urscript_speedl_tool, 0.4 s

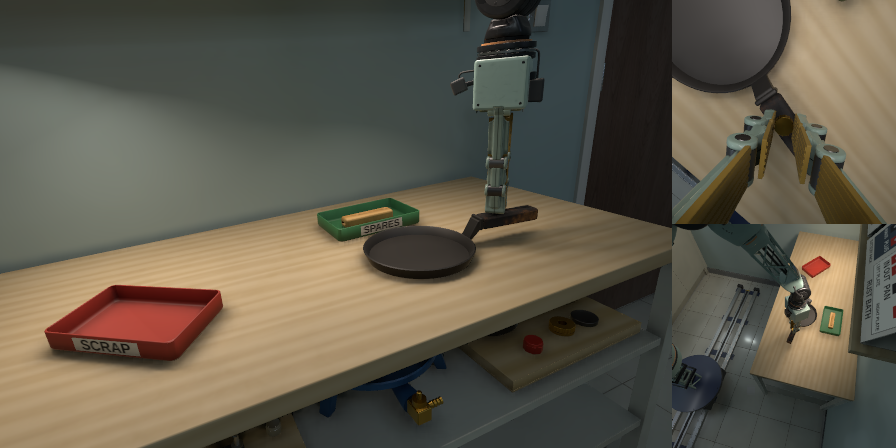R 281 229 702, 0 100 0, 45 0 89, 22. Camera 1115, -3 34 94, 100 8 0

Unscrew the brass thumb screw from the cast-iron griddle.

speedl(in_tool([0.000, 0.000, 0.000, 0.00, 0.00, -0.75]), a=5)
rq_move(237)
